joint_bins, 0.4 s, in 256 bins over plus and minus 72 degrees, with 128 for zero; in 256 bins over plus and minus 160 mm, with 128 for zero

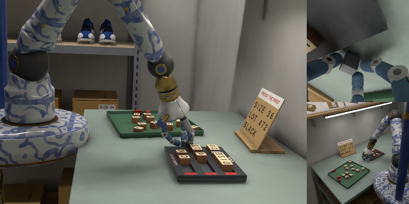R joints 44 32 35 123 -7 13 -127, 510 -51 26, 34 19 -92, -46 89 1, 24, tips 0 -34 147, 11 7 147, -12 7 147. Torso joints 537. Base. Camera 259 -1115 372, 14 97 -21, 99 -14 5

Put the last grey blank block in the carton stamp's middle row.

129 128 129 128 128 128 127 25 128 131 128 124 125 128 132 126 128 128 128 128 128
